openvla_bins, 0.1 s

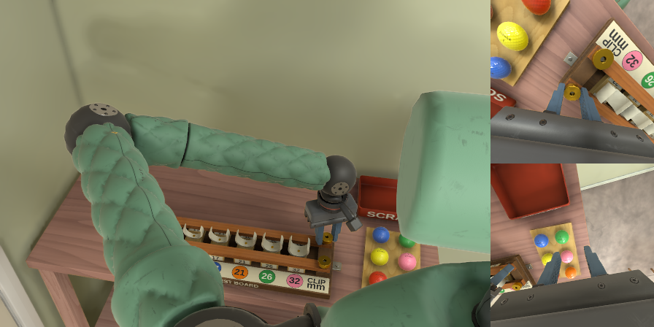R 436 113 1176, 0 74 67, 98 13 -15, 44. L 199 180 1227, 1 74 67, -97 17 -17, 29. Base. Camera 1022, -1 -74 -67

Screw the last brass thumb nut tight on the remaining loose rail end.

128 128 128 128 128 128 103 128 128 128 129 159 156 43 128 128 128
